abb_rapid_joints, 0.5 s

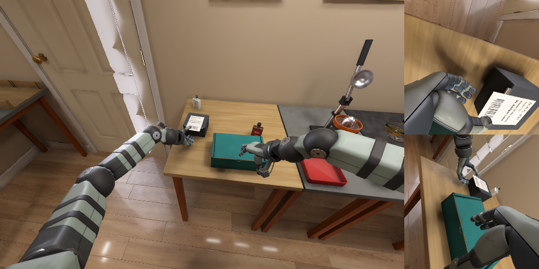R joints 108 46 70 110 44 8 -65, 524 -121 150, 3 2 -100, 79 61 4, 81, tips 13 -9 104, 18 86 105, 3 89 105, -10 89 102. L joints 64 27 117 60 40 22 76, 728 146 76, 92 -36 -13, 13 -2 99, 44, tips 13 -11 104, 18 -67 105, 4 -68 105, -11 -68 102. Torso joints 717. Base. Head 7 45. Camera 137 9 663, 70 9 -71, 12 -99 0
T_ROB_R: MoveAbsJ [107.8,45.6,70.2,109.9,44.1,8.3,-64.5], vmax, fine, tool0;
T_ROB_R: g_MoveTo 80.6;
T_ROB_R: Set_thumb [13.1,-9.4,103.6];
T_ROB_R: Set_index [17.5,86.4,105.2];
T_ROB_R: Set_middle [3.3,88.8,105.4];
T_ROB_R: Set_ring [-10.2,89.0,102.3];
T_ROB_L: MoveAbsJ [64.1,26.6,117.0,60.3,40.3,22.4,75.8], vmax, fine, tool0;
T_ROB_L: g_MoveTo 43.7;
T_ROB_L: Set_thumb [12.6,-11.0,104.1];
T_ROB_L: Set_index [18.0,-67.0,105.0];
T_ROB_L: Set_middle [3.6,-67.8,105.0];
T_ROB_L: Set_ring [-10.5,-67.9,102.1];
Set_torso [716.6];
Set_base [0.0,0.0,0.0];
Set_head [7.0,44.7];

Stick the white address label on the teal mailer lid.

T_ROB_R: MoveAbsJ [107.7,45.6,70.2,109.9,44.1,8.2,-64.6], vmax, fine, tool0;
T_ROB_R: Set_thumb [13.0,-9.7,103.9];
T_ROB_R: Set_index [17.6,87.6,105.0];
T_ROB_R: Set_middle [3.3,89.0,105.6];
T_ROB_L: MoveAbsJ [65.9,23.8,116.1,53.7,39.6,19.5,73.3], vmax, fine, tool0;
T_ROB_L: g_MoveTo 32.6;
T_ROB_L: Set_thumb [12.6,-17.0,104.1];
T_ROB_L: Set_index [18.0,-62.0,105.0];
T_ROB_L: Set_middle [3.6,-62.8,105.0];
T_ROB_L: Set_ring [-10.5,-62.9,102.1];
Set_base [0.1,0.0,0.0];
